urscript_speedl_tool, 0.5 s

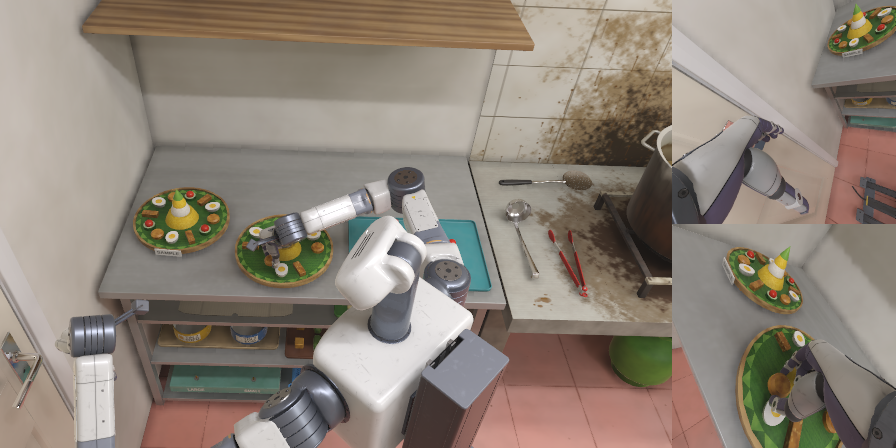R -139 1201 1132, 1 100 -1, -51 1 86, 20, tips 15 21 124, 15 69 126, 6 44 67, -10 41 60, -21 40 54. L -452 1023 669, 0 100 0, 72 0 -70, 96, tips 15 12 123, 21 -106 124, 4 -106 125, -13 -107 122, -28 -104 102. Base. Camera 1268, 3 68 73, 100 -4 0

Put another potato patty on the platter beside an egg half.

speedl(in_tool([0.025, 0.014, 0.003, 0.00, 0.00, 0.00]), a=5) # right
rq_move(241) # right
set_thumb([0.000, 0.000, 0.000]) # right
set_index([0.000, 0.000, 0.000]) # right
set_middle([0.000, 0.000, 0.000]) # right
set_ring([0.000, 0.000, 0.000]) # right
set_little([0.000, 0.000, 0.000]) # right
speedl(in_tool([0.000, 0.000, 0.000, 0.00, 0.00, 0.00]), a=5) # left
rq_move(0) # left
set_thumb([0.000, 0.000, 0.000]) # left
set_index([0.000, 0.000, 0.000]) # left
set_middle([0.000, 0.000, 0.000]) # left
set_ring([0.000, 0.000, 0.000]) # left
set_little([0.000, 0.000, 0.000]) # left
set_base([0.000, 0.000, 0.000])
